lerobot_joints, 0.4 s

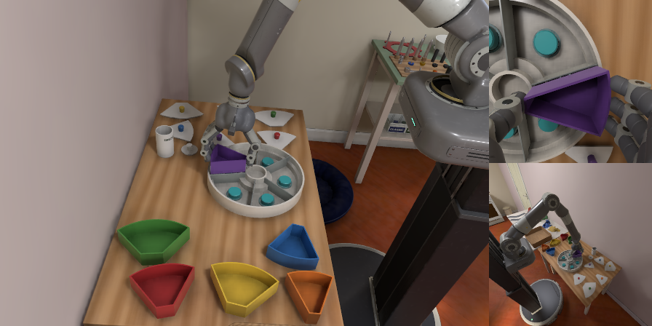R joints 3 53 -5 106 25 23 -39, 589 -42 95, 8 9 -99, 100 -4 7, 104, tips 0 -67 176, 30 57 178, 0 60 178, -30 57 178. Torso joints 917. Camera 493 829 812, 4 -76 -65, -99 -13 9
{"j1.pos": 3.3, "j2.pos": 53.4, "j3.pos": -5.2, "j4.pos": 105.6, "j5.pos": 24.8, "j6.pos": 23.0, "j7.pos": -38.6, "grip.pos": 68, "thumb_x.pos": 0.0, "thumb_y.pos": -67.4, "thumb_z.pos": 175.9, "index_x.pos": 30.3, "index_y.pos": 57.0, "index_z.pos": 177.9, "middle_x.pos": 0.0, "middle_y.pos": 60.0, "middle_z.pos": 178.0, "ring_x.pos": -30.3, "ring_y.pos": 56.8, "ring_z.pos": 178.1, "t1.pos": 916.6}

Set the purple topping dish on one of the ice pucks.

{"j1.pos": 4.0, "j2.pos": 55.4, "j3.pos": -4.3, "j4.pos": 104.6, "j5.pos": 25.3, "j6.pos": 21.5, "j7.pos": -38.7, "grip.pos": 59, "thumb_x.pos": 0.0, "thumb_y.pos": -55.4, "thumb_z.pos": 176.7, "index_x.pos": 30.3, "index_y.pos": 51.8, "index_z.pos": 178.2, "middle_x.pos": 0.0, "middle_y.pos": 55.0, "middle_z.pos": 178.5, "ring_x.pos": -30.3, "ring_y.pos": 52.1, "ring_z.pos": 178.4, "t1.pos": 916.7}
